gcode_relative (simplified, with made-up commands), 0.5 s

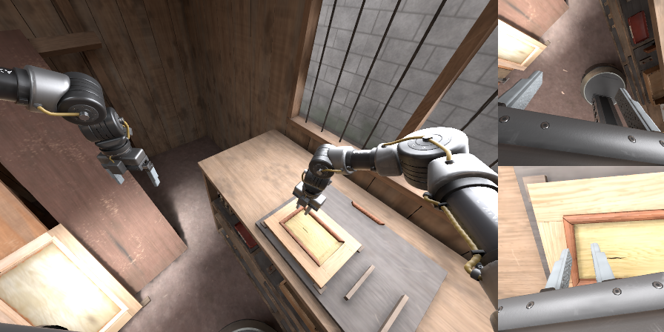R 574 -181 84, 4 3 -100, -64 -76 -5, 30. L 495 394 301, 0 0 -100, 0 -100 0, 110. Base. Camera 131 7 758, 71 6 -70, 8 -100 0

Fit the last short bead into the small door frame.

T1 G91 G1 X15.9 Y-121.1 Z0.3 A-1.0 B0.7 C33.5 S29.9
